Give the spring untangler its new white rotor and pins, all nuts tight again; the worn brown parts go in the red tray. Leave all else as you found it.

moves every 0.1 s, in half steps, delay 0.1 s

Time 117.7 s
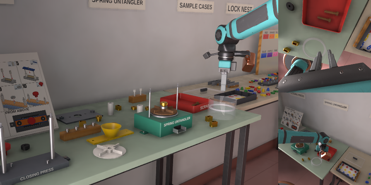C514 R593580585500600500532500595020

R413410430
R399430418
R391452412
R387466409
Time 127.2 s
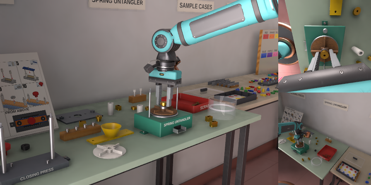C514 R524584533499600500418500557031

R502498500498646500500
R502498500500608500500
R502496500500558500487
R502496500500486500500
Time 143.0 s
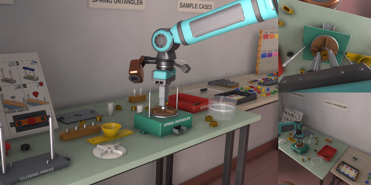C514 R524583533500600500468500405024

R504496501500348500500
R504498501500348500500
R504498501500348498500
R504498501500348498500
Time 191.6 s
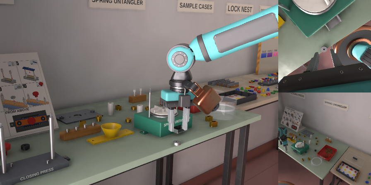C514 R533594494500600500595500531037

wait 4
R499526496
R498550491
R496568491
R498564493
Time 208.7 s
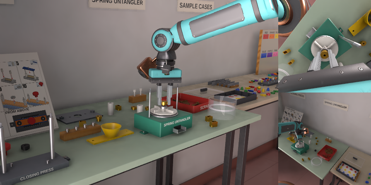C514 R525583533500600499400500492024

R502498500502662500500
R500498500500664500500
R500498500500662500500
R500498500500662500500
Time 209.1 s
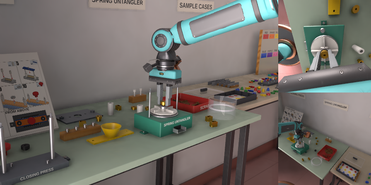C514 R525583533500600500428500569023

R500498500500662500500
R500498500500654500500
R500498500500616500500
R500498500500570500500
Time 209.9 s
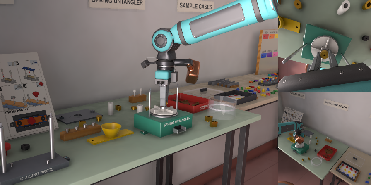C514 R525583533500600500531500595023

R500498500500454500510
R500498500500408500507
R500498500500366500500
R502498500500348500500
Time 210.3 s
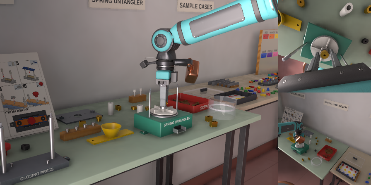C514 R524583533500600500517500599030

R502498499500342500500
R502498499500340500500
R502498499500340502500
R502498499500340502500
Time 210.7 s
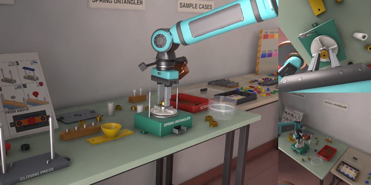C514 R524583533501600500442501581030

R502498499500340502500
R502498499501340502500
R502498500501340502500
R502498500500340502500
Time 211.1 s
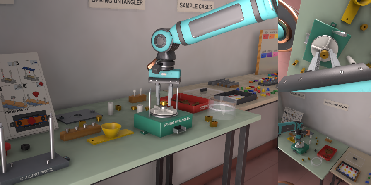C514 R524583533500600500401500512030

R502496500500340500500
R500498500500338500500
R500498498500338500500
R502498499500338502500
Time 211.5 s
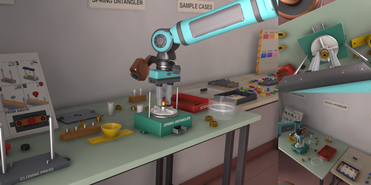C514 R525583533500600500418500443030

R502498499500340502500
R502496500500340502500
R502498500500340500500
R500498500500340500500
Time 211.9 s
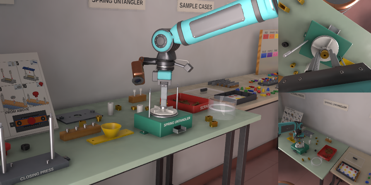C514 R525583533500600500498500400030

R500498498500340500500
R500498498498340500500
R502498499500340500500
R502498500500338500500
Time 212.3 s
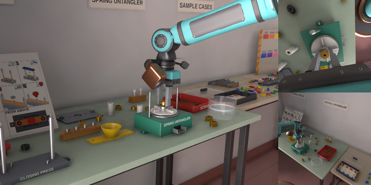C514 R524583533500600500565500424030

R502498500500338500500
R502496500500338500500
R500498498500340498500
R500498498500348500500
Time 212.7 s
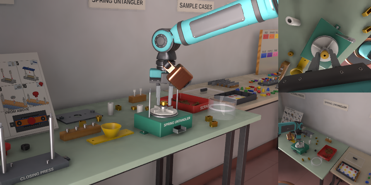C514 R524583533500600500600501507030

R500498498500386500500
R502498499500438500487
R502498500500516500500
R502498499500580498500
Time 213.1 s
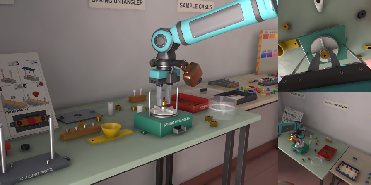C514 R524583533500600499576501565030

R502498499500626498500
R502498499500648498493
R502498499500658500504
R502498499500660500500
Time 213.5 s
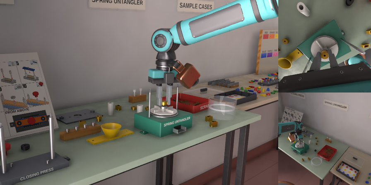C514 R524583533500600500597500525023

R500498498500660500500
R500498498500660500500
R500498498500660500500
R500498500500662500500
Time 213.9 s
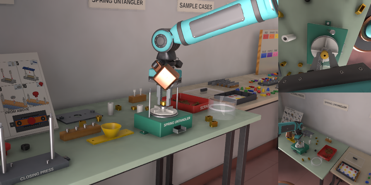C514 R525583533500600500584500445023

R500498500500662500500
R500498500500662500500
R500498500500660500500
R500498500500660500500
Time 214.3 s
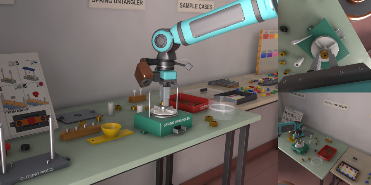C514 R525583533500600500516500401023

R500498500500660500500
R500498500502660500500
R500498502502662500500
R500498502502662500500
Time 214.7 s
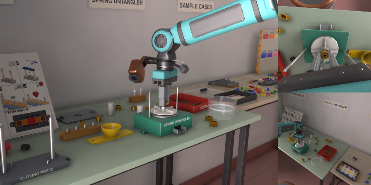C514 R525583533500600499446499416023

R500498502500662500500
R500498502500660498500
R500496502500660498500
R501496502500660498500
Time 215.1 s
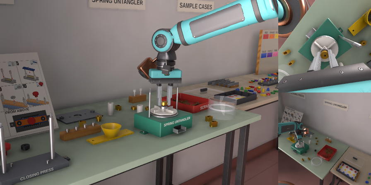C514 R525583533500600499400500494023

R501496502502660499500
R501496502502660499500
R501496502500662498500
R502496500500662498500
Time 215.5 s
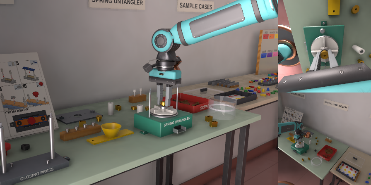C514 R524583533500600499428500569023

R502496500500662498500
R502496500500652498500
R502496500500614498500
R502496500500570500500
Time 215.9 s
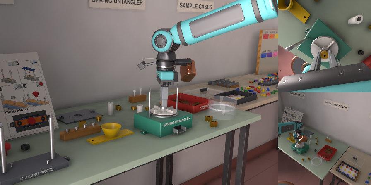C514 R524583533500600500503500600023

hold
hold
hold
R502496500500500500500
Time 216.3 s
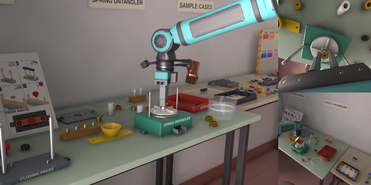C514 R524583533500600500532500595023

R502496500500492500510
R502496500500454500508
R502496500500408500500
R502498499500370500500
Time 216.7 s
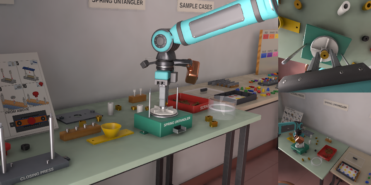C514 R524583533500600500528500596031

R502498499500350500500
R502498499500344500500
R502498499500340500500
R502498499500340500500
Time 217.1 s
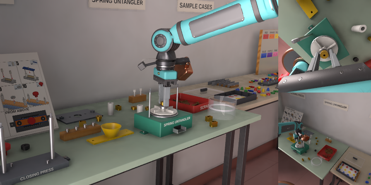C514 R524583533500600500460500592031

R502498499500338502500
R502498499500340502500
R502498499500340502500
R502498499500340502500
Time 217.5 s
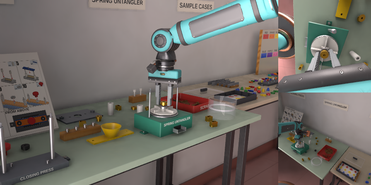C514 R524583533500600500405500532031

R500498500500340500500
R500498500500338500500
R500498500500338502500
R502498499500338502500
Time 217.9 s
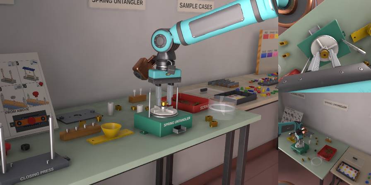C514 R524583533500600500408500461031

R502498499500340502500
R502498499500340502500
R502498500500340500500
R502498500500340500500
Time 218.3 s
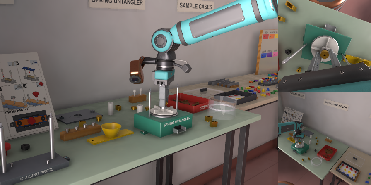C514 R524583533500600500467500405031

R502498500500340500500
R500498500500340500500
R500496498498340500500
R500496498500340500500
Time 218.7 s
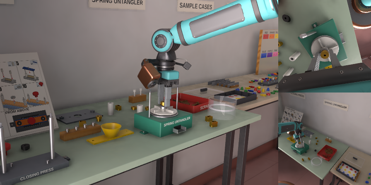C514 R525583533500600500557500418031

R502498499500338500500
R502498500500338500500
R502498500500338500500
R502498500500340500500
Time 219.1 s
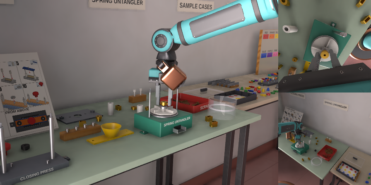C514 R524583533500600500597500476031

R502498499500348500500
R502498499500386500500
R500500498500438498487
R500500498500516498500
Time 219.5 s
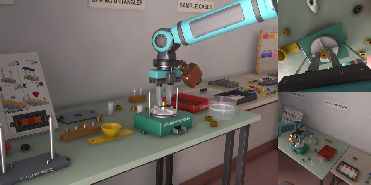C514 R525583533500600500584501555031

R500500498500580498500
R502500500500628500500
R502500500500650500500
R502500500500658500493
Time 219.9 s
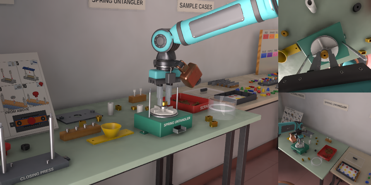C514 R524583533500600500586500551024

R502500500500660500504
R500498500500660500500
R500498500500660500500
R500498500500660500500
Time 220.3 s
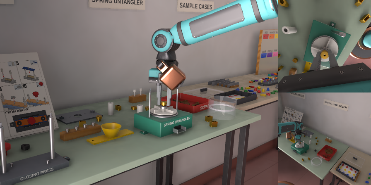C514 R525583533500600500593500464023

R500498500500662500500
R500498500500662500500
R500498500500662500500
R500498500500660500500
